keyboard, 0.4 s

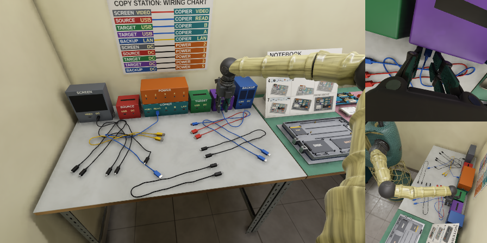R 211 559 784, 0 100 6, 99 0 14, 28. Base. Head -18 40. Camera 1412, 0 64 77, 100 0 0

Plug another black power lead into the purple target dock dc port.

> r43 s26 q3
